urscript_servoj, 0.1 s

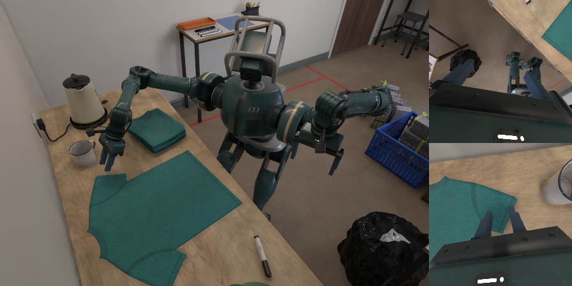R joints 117 46 -110 86 -96 74 -125, 608 -307 967, 48 -14 -87, -27 -96 0, 36. L joints 2 129 26 96 135 -107 22, 329 370 1135, 0 0 -100, 0 -100 0, 110. Torso joints 262. Base. Camera 999 464 1767, -61 -42 -67, -56 83 0
servoj([2.0405, 0.8084, -1.9197, 1.4939, -1.6757, 1.2887, -2.1805]) # right
rq_move(171) # right
servoj([0.0323, 2.2597, 0.4514, 1.6788, 2.3498, -1.8698, 0.3853]) # left
rq_move(0) # left
set_torso([0.262])
set_base([0.000, 0.000, 0.0000])

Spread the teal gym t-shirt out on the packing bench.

servoj([1.9965, 0.8220, -1.9394, 1.5016, -1.7447, 1.2207, -2.1389]) # right
set_base([0.000, 0.000, -0.0001])
